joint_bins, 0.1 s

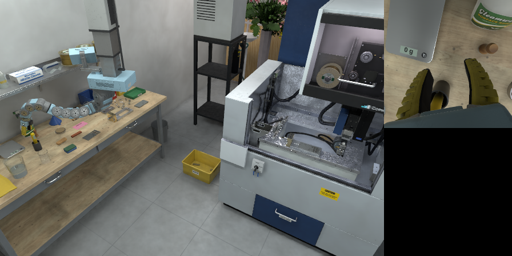R joints 25 21 -36 13 -37 -36 13, 760 231 135, 29 6 -96, 16 -99 -1, 61. Torso joints 268. Base. Camera -1014 1738 1429, 19 -81 -56, -98 -22 0

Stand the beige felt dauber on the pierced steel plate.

129 125 126 130 116 128 119 166 127 128 128 128
